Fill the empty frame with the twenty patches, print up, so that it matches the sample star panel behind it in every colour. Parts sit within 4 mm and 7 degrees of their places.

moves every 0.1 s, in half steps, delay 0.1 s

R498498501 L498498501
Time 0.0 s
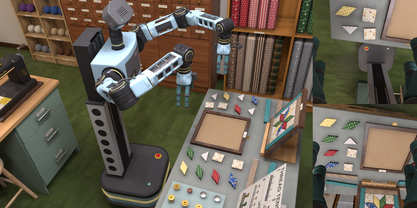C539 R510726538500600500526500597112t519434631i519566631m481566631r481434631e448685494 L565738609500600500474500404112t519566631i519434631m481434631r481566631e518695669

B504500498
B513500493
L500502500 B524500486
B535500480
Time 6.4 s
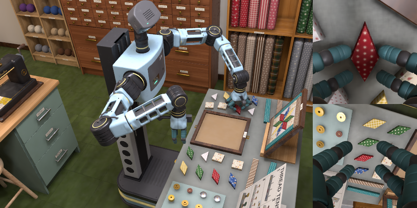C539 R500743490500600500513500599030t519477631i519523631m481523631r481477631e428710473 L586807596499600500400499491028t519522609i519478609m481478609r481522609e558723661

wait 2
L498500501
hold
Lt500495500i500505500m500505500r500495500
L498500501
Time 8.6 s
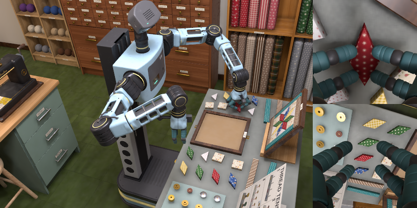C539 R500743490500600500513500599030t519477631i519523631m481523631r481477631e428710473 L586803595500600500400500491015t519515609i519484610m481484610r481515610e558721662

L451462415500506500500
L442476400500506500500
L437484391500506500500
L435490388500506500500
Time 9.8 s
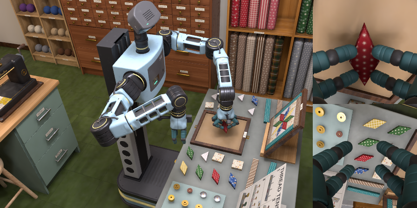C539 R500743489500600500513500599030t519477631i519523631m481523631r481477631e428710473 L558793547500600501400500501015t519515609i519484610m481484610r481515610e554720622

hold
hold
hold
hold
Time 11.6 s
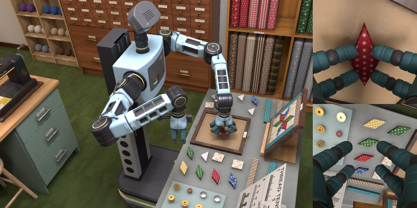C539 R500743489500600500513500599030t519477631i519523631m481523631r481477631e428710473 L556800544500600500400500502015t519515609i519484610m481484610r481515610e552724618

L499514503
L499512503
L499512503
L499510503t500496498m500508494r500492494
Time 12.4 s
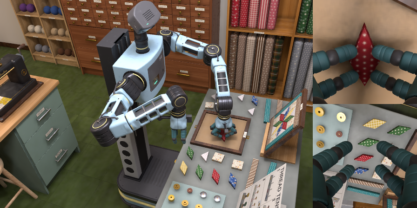C539 R500743489500600500513500599030t519477631i519523631m481523631r481477631e428710473 L556804544500600500400500502015t519515610i519484610m481485610r481515610e551726617

hold
Lr500494495
L498500504
hold
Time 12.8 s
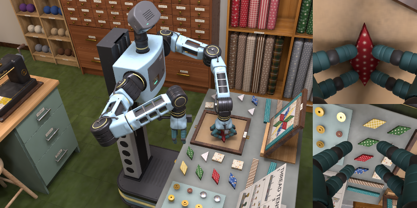C539 R500743489500600500513500599030t519477631i519523631m481523631r481477631e428710473 L556806544500600500400500502015t519515610i519484610m481485609r481515610e551727617

hold
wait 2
Lt500498499i500504497m500504497r500496497
Lt500499500i500501500m500501500r500499500
L499498503t500502500i500498500m500498500r500502500
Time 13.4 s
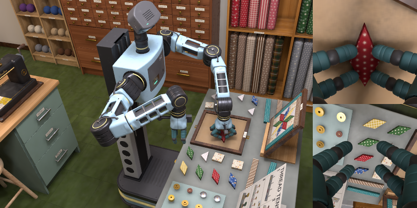C539 R500743489500600500513500599030t519477631i519523631m481523631r481477631e428710473 L556806544500600500400500502015t519515610i519484610m481485609r481515609e551727617

Lt500504500i500496500m500496500r500504500
Lt500508500i500493500m500493500r500507500
Lt500509500i500492500m500492500r500509500
hold
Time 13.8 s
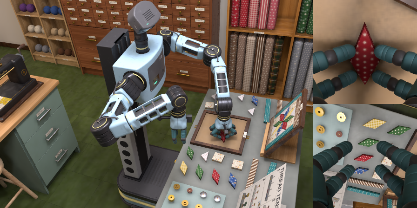C539 R500743489500600500513500599030t519477631i519523631m481523631r481477631e428710473 L556806544500600500400500502022t519519610i519481610m481482609r481518610e551727617

Lt500503499r500504500
Li500499499
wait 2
L499498503
L499492503
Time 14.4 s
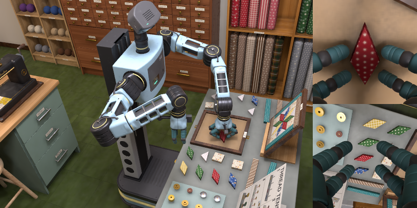C539 R500743489500600500513500599030t519477631i519523631m481523631r481477631e428710473 L556806544500600500400500502033t519525609i519476609m481476610r481525610e551727617

L499480503
L500466507
L501456521500496500500
L505454544500492500500
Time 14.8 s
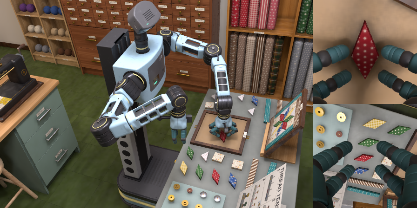C539 R500743489500600500513500599030t519477631i519523631m481523631r481477631e428710473 L557802544500600500400500502033t519525609i519476609m481476610r481525610e552726618

L510462575500486500500
L516472605500480500500
L519484624501478502500
L520492633501476502500
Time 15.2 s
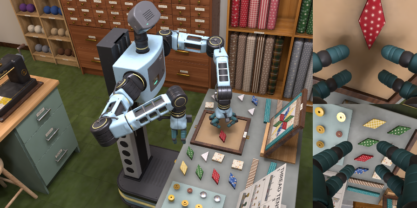C539 R500743489500600500513500599030t519477631i519523631m481523631r481477631e428710473 L559796556501600499400501494033t519525609i519476609m481476610r481525610e557721628

L519498636501474502500
L519500636501474502500
L520502637501474502500
L519502636503474501500e484488620
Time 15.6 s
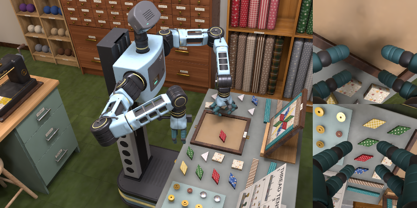C539 R500743489500600500513500599030t519477631i519523631m481523631r481477631e428710473 L562796578501600499402500480033t519525609i519476609m481476610r481525610e560719650

L518504634503476501500e475490613
L517506621503478501500e470494602
L513514595501482502500e474496577
L509516565501488502500e481502546
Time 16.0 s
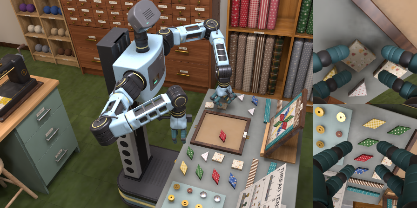C539 R500743490500600500513500599030t519477631i519523631m481523631r481477631e428710473 L566796599501600499406500467033t519525609i519476609m481476610r481525610e557717670

L503512536
hold
hold
hold
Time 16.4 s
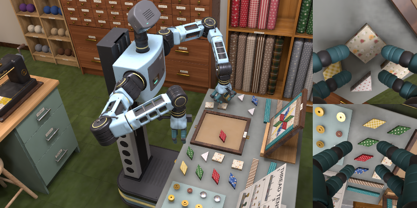C539 R500743490500600500513500599030t519477631i519523631m481523631r481477631e428710473 L567798605500600499407500463033t519525609i519476609m481476610r481525610e554717676

L498512501t500501501i500498501m500498501r500501501
L497524499502502499500r500502501
L497540499
L497548499500502500500t500501501i500499501
L500544500
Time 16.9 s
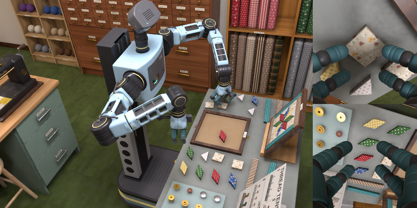C539 R500743490500600500513500599030t519477631i519523631m481523631r481477631e428710473 L567802605500600500407500464035t519526610i519474610m481474610r481526610e555718675

L498534501
hold
hold
hold
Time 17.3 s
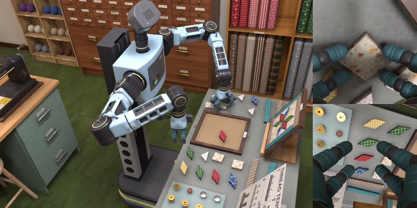C539 R500743490500600500513500599030t519477631i519523631m481523631r481477631e428710473 L567808605500600500407500464037t519527611i519474611m481474610r481526611e555721674

L498500501
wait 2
Lt500497498i500503498m500504498r500496498
hold
Lt500497499i500503499m500504499
Lt500495500i500504500m500505500r500495500
Lt500495500i500505500m500505500r500495500
Lt500499500i500505500m500501500r500495500
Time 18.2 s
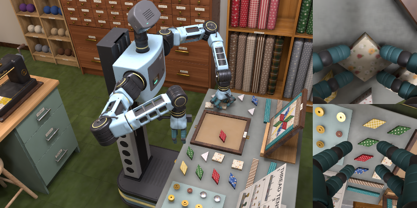C539 R500743490500600500513500599030t519477631i519523631m481523631r481477631e428710473 L567808605500600500407500464030t519523610i519477610m481478609r481522609e555721674

Lt500498498i500503498m500503498r500498498
Lt500496497i500506496m500506496r500495496
Lt500495496i500508494m500508495r500493495
Li500508495
L499492503
L498478501
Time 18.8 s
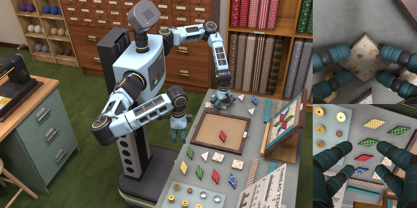C539 R500743490500600500513500599030t519477631i519523631m481523631r481477631e428710473 L567808605500600500407500464030t519523609i519477609m481478609r481522609e555721674

L495462496
L489446486
L480444467
L467450445
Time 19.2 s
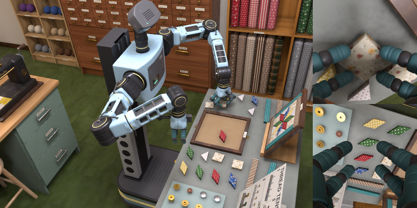C539 R500743490500600500513500599030t519477631i519523631m481523631r481477631e428710473 L566802604500600500407500464030t519523609i519477609m481478609r481522609e555719674

L455464425
L441478407500498500500
L437492400e523498399
L436504398500498500500e518508394
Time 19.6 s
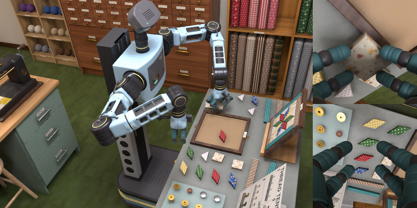C539 R500743490500600500513500599030t519477631i519523631m481523631r481477631e428710473 L558796591500600500407500464030t519523609i519477609m481478609r481522609e558718666

L446512414e510512405
L459520436
L476520463
L488512484
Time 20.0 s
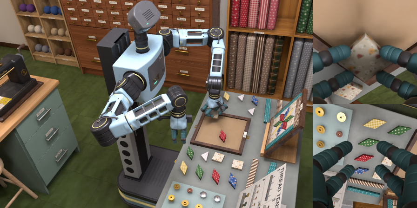C539 R500744489500600500513500599030t519477631i519523631m481523631r481477631e428710473 L550798577500600501407501463030t519523609i519477609m481478609r481522609e560719650

hold
hold
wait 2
L498504501
L498506501
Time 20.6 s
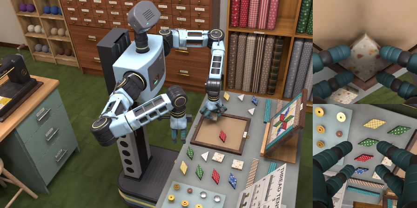C539 R500743489500600500513500599030t519477631i519523631m481523631r481477631e428710473 L549800575500600500407500463030t519523609i519477609m481478609r481522609e560721647

L498510501
L498512501
L498514501
L498514501
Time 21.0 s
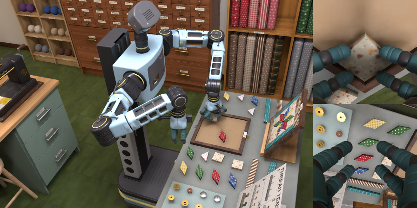C539 R500743489500600500513500599030t519477631i519523631m481523631r481477631e428710473 L548801575500600500407500463030t519523609i519477609m481478609r481522609e560721647

L498512501
L499510503
L499510503t500495498
L499510503
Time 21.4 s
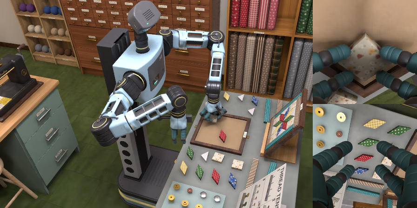C539 R500743489500600500513500599030t519477631i519523631m481523631r481477631e428710473 L548803575500600500407500463030t519523609i519477609m481478609r481522609e560723646

L498512501
L498512501
L499510503
hold
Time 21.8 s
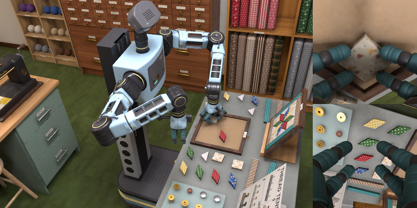C539 R500743489500600500513500599030t519477631i519523631m481523631r481477631e428710473 L548805575500600500407500463030t519523609i519477609m481478609r481522609e559724646

L499502503
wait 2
Lt500497499i500505497m500505497r500495497
Lt500499499i500501499m500501499r500499499
L499498503t500501500i500498500m500498500r500502500
Lt500503501i500497501m500497501r500503501
hold
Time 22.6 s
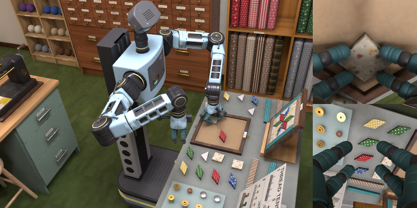C539 R500743489500600500513500599030t519477631i519523631m481523631r481477631e428710473 L548806575500600500407500463032t519524609i519476609m481477609r481523609e559724646

Lm500497501r500503501
hold
Lm500499500r500501500
hold
L498498501
L498492501
L499476503
L499462510500498500500
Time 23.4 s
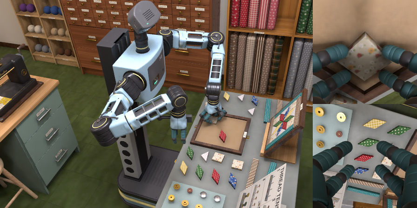C539 R500743489500600500513500599030t519477631i519523631m481523631r481477631e428710473 L548805575500600500407500463035t519526610i519474610m481474610r481525610e559724646

L497452530500494500500
L497452558500488500500
L498462593500482500500
L497476619500478500500
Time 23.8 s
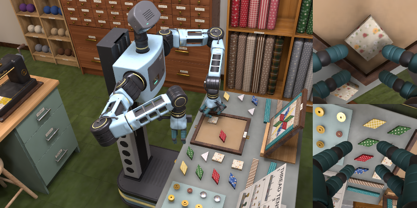C539 R500744489500600500513500599030t519477631i519523631m481523631r481477631e428710473 L548798581501600500409500459035t519526610i519474610m481474610r481525610e560720651

L496490633501474502500
L494502630501476502500
L496510605501480502500e462498595
L495516573501486502500e471498564
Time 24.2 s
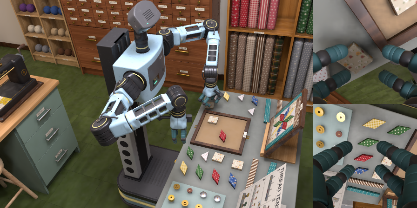C539 R500743490500600500513500599030t519477631i519523631m481523631r481477631e428710473 L548796601500600499415500447035t519526610i519474610m481474610r481525610e556718672

L499512540
hold
hold
hold
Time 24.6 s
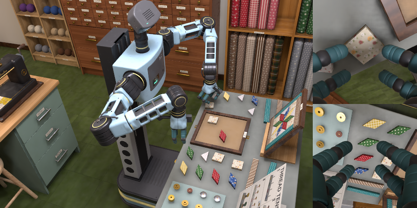C539 R500743490500600500513500599030t519477631i519523631m481523631r481477631e428710473 L548798608500600499418500443035t519526610i519474610m481474610r481525610e552718680

hold
L497512502502504499500t500501501m500499501r500501501
L498526504500506500500
L498540504500508500500
L499548503
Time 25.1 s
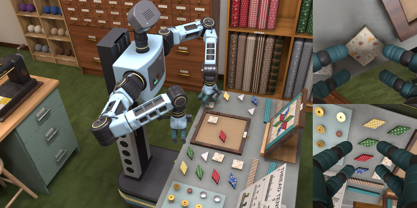C539 R500743490500600500513500599030t519477631i519523631m481523631r481477631e428710473 L548801608500600500416500445036t519527611i519474610m481474611r481526611e552718680

L499544503
L498534501
L498518501
L498508501
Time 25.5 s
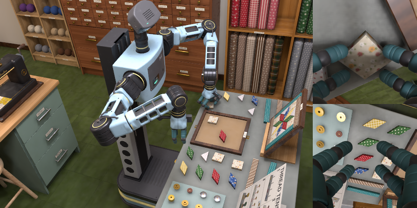C539 R500743490500600500513500599030t519477631i519523631m481523631r481477631e428710473 L548808609500600500415500447036t519527611i519474610m481474611r481526611e553721678

hold
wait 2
Lt500497498i500504499m500503498r500497498
hold
Lt500497498
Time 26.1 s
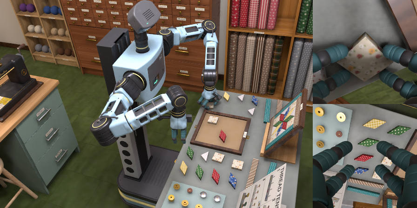C539 R500743490500600500513500599030t519477631i519523631m481523631r481477631e428710473 L548808609500600500415500447036t519526611i519474610m481474611r481526611e553722678

Lt500496499i500505499m500503499r500496499
Lt500495500i500506500m500505500r500495500
Lt500495500i500506499m500505500r500495500
Lt500501500i500501499m500505500r500500499
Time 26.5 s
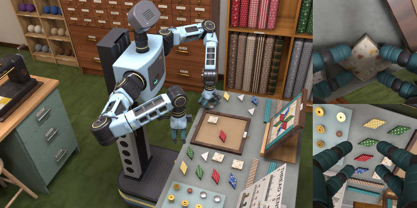C539 R500743490500600500513500599030t519477631i519523631m481523631r481477631e428710473 L548808608500600500415500447029t519523610i519478610m481478610r481523610e553722678

Lt500498498i500504497m500503498r500497498
Lt500496497i500507495m500505496r500494496
Lt500494496i500508495m500507495r500491495
L498492501t500495497i500507496m500506496r500492496
L498476501t500496498i500506497m500505497r500494497
L505456492
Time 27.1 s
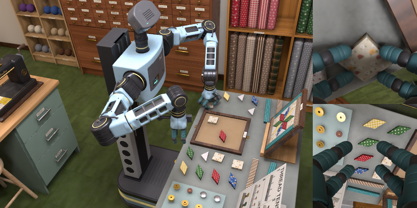C539 R500743490500600500513500599030t519477631i519523631m481523631r481477631e428710473 L548808609500600500415500447029t519523609i519478610m481478609r481523609e553722678

L514440480500502500500
L526440458500506500500
L543452432500508500500
L557468409500512500500e534484409
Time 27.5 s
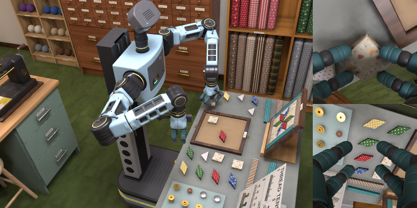C539 R500743490500600500513500599030t519477631i519523631m481523631r481477631e428710473 L551799604500600500414500448029t519523609i519478610m481478609r481523609e554719677

L569482393500512500500
L572490384500514500500
L573496381499514498500t500495498i500507497m500506496r500493497
L574500383499514498500i500508496m500507495r500492496
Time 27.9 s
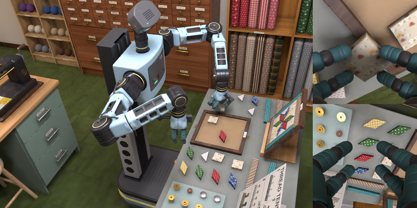C539 R500743489500600500513500599030t519477631i519523631m481523631r481477631e428710473 L562796586499600501411500454029t519523609i519478610m481478609r481523609e559717661

L573506386498514497500t500494497
L564512401496512498500
L546520425496508498500m500508496
L530520456
